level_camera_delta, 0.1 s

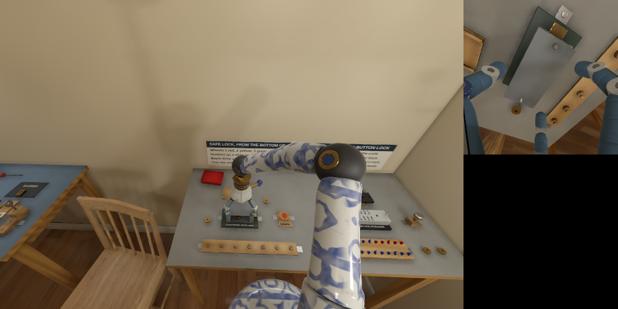R 38 705 482, 0 100 0, -3 0 -100, 97, tips 0 -56 146, 49 28 146, -49 29 147. Base. Camera 805, 0 64 77, 100 0 0

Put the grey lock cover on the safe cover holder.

R500518498500500500499i500500500m500500500 B500500500
